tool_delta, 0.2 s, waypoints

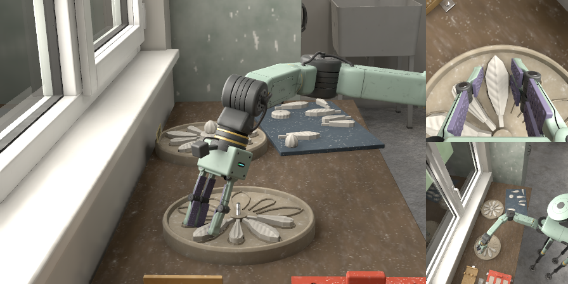R -30 530 1138, -33 89 -31, -69 0 72, 41. Base. Camera 582, -1 31 95, 100 3 0

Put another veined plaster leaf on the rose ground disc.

R500500500500500500504 B500500500
